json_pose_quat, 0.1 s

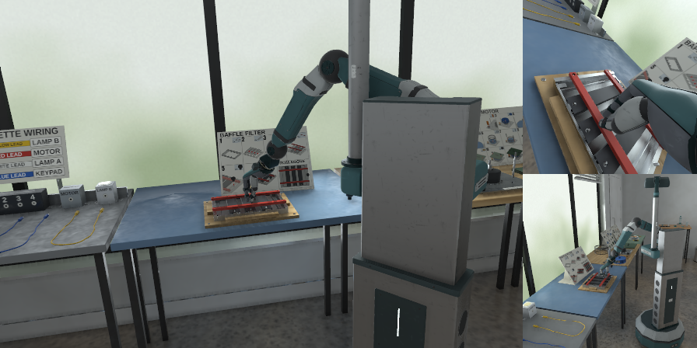R -4 659 71, -18 3 -98, 17 99 0, 0, tips 15 37 125, 16 57 126, 6 43 75. Base. Camera -1007 -352 573, 70 66 -27, 67 -74 -6
{"arm": {"position": [-0.004, 0.659, 0.071], "rotation": [0.089, -0.085, -0.992, -0.009], "gripper": 0.000, "thumb": [0.015, 0.037, 0.125], "index": [0.016, 0.057, 0.126], "middle": [0.006, 0.043, 0.075]}, "base": [0.000, 0.000, 0.000]}

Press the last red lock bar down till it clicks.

{"arm": {"position": [-0.005, 0.660, 0.071], "rotation": [0.059, -0.042, -0.997, -0.005], "index": [0.016, 0.056, 0.126]}}
